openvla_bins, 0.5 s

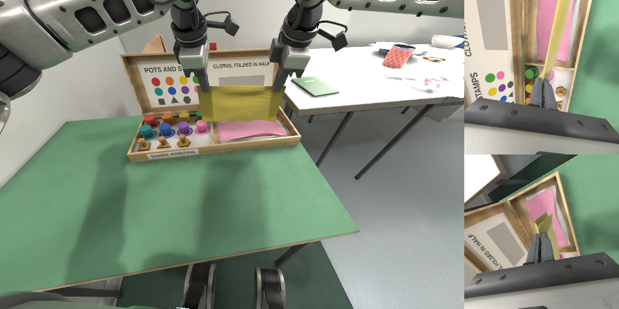R 127 -191 432, -5 41 91, -2 91 -41, 3. L -76 -193 436, 6 42 91, -2 91 -42, 2. Base. Head 4 47. Camera 386, 0 -68 -73

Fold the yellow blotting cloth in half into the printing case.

149 99 162 147 113 112 0 150 112 151 148 114 112 0 128 128 128 128 128
